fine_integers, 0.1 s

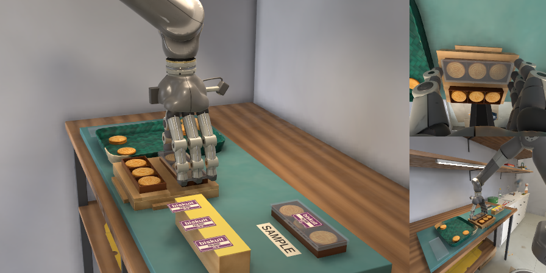R 592 45 74, 0 0 -100, -4 -100 0, 152, tips 0 -91 176, 30 87 178, 0 87 178, -30 87 178. Base. Camera 225 -897 467, 38 86 -33, 91 -40 0
59212,4536,7418,31389,-647,-9,15230,0,-9058,17601,3034,8691,17774,0,8721,17773,-3034,8741,17813,0,0,0

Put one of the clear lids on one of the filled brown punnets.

59203,4543,7343,31390,-646,-1,13992,0,-8466,17797,3034,8194,17944,0,8224,17972,-3034,8477,17898,-2,0,0
